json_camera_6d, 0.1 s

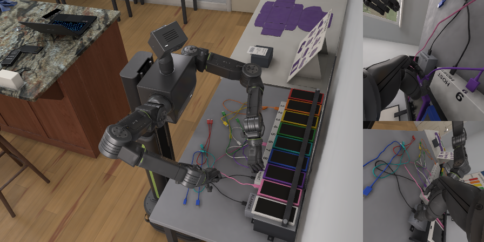R 132 259 1428, 42 72 55, 40 -69 61, 16, tips 14 19 91, 14 59 92, 6 37 62, -8 34 55, -18 33 50. L 339 212 1522, 54 74 40, 53 -67 53, 3, tips 14 -27 91, 15 -48 92, 5 -38 52, -8 -37 47, -18 -36 43. Base. Camera 1370, -11 -69 -71
{"right": {"position": [0.132, 0.259, 1.428], "rotation": [-0.818, 0.035, 0.574, 0.395, -0.691, 0.605], "gripper": 0.016, "thumb": [0.014, 0.019, 0.091], "index": [0.014, 0.059, 0.092], "middle": [0.006, 0.037, 0.062], "ring": [-0.008, 0.034, 0.055], "little": [-0.018, 0.033, 0.050]}, "left": {"position": [0.339, 0.212, 1.522], "rotation": [-0.654, 0.076, 0.753, 0.527, -0.668, 0.525], "gripper": 0.003, "thumb": [0.014, -0.027, 0.091], "index": [0.015, -0.048, 0.092], "middle": [0.005, -0.038, 0.052], "ring": [-0.008, -0.037, 0.047], "little": [-0.018, -0.036, 0.043]}, "base": [0.000, 0.000, 0.000]}

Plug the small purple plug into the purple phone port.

{"right": {"position": [0.132, 0.259, 1.428], "rotation": [-0.818, 0.035, 0.574, 0.395, -0.691, 0.605], "gripper": 0.016, "thumb": [0.014, 0.019, 0.091], "index": [0.014, 0.059, 0.092], "middle": [0.006, 0.037, 0.062], "ring": [-0.008, 0.034, 0.055], "little": [-0.018, 0.033, 0.050]}, "left": {"position": [0.342, 0.212, 1.522], "rotation": [-0.658, 0.069, 0.750, 0.526, -0.671, 0.523], "gripper": 0.001, "thumb": [0.015, -0.041, 0.083], "index": [0.018, -0.035, 0.083], "middle": [0.005, -0.038, 0.052], "ring": [-0.008, -0.037, 0.047], "little": [-0.018, -0.036, 0.043]}, "base": [0.000, 0.000, 0.000]}
